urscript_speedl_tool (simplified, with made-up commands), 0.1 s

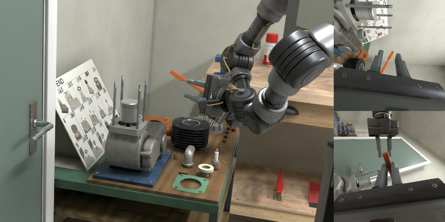R 178 478 1656, -47 -49 -74, 47 -84 26, 11. L 103 430 1556, -66 6 75, 12 -98 18, 31. Base. Camera 1542, 2 31 95, 100 -8 0

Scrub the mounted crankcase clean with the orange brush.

right: speedl(in_tool([0.000, 0.000, 0.000, 0.00, 0.00, 0.00]), a=5)
right: rq_move(255)
left: speedl(in_tool([-0.152, 0.015, 0.023, -0.20, -0.77, 0.84]), a=5)
left: rq_move(184)
set_base([0.000, 0.000, 0.00])
